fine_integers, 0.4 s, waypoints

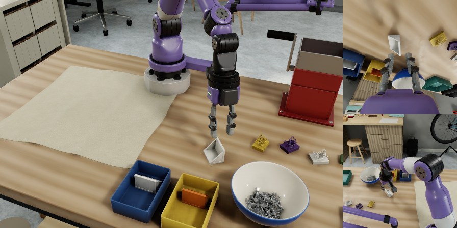R 271 250 80, 13 9 -99, -59 80 0, 28. Camera 880 362 567, -75 -30 -59, -37 93 0
27132,24970,7965,-9346,28379,712,2800

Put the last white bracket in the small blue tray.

27113,24902,3738,-9229,28426,761,2800
